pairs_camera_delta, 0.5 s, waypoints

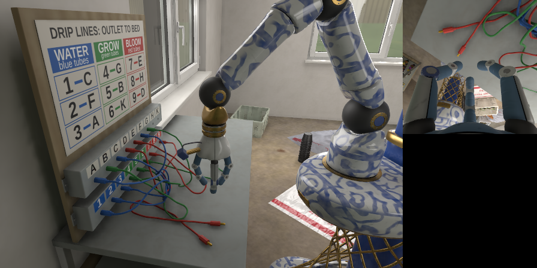R 31 134 701, 0 91 41, -2 -41 91, 33, tips 0 -25 146, 22 12 146, -21 12 146. Base. Camera 529, 0 -92 -40

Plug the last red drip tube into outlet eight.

position x=+3 y=+79 z=+13 rotation rx=-0.4 ry=+1.3 rz=+0.4 grip=+1 thumb thumb_x=+0 thumb_y=+1 thumb_z=+0 index index_x=+1 index_y=+0 index_z=+0 middle middle_x=+0 middle_y=+0 middle_z=+0 | base forward=+0 left=+0 turn_left=+0.0
